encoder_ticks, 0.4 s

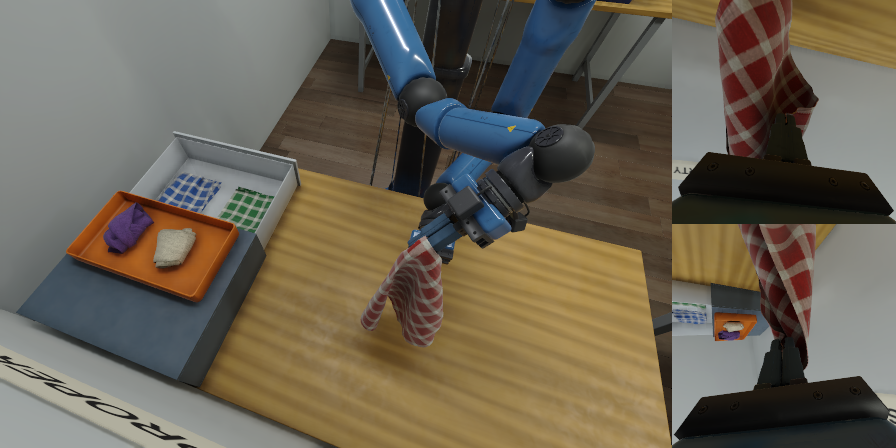R joints -44 55 64 -57 -110 71, 634 80 420, 52 -60 -61, 78 62 5, 6. L joints -21 -5 101 -56 -30 57, 604 116 201, 98 7 -19, -7 100 0, 2. Torso joints 748. Base. Camera 909 60 885, -49 -22 -84, -35 94 -4
1543,2673,2778,1399,798,2861,6,1814,1993,3193,1412,1712,2696,2,748,0,0,2048

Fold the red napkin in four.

1544,2666,2796,1399,798,2841,5,1816,1988,3199,1422,1717,2685,3,748,0,0,2048
